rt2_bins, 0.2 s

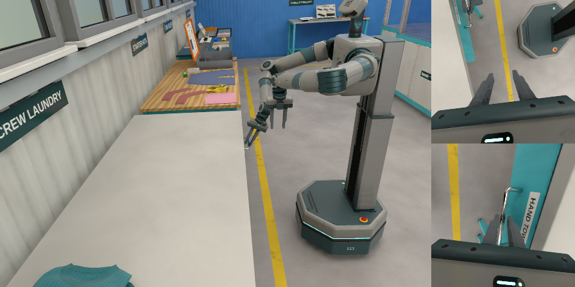R 626 -64 703, 43 1 -90, 90 0 43, 22. L 482 253 961, 0 -14 -99, -100 0 0, 50. Base. Camera 693 1739 1632, 7 -89 -46, -100 -5 -6

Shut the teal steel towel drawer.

0 128 128 128 128 127 128 206 128 128 128 128 128 128 155 128 128 128
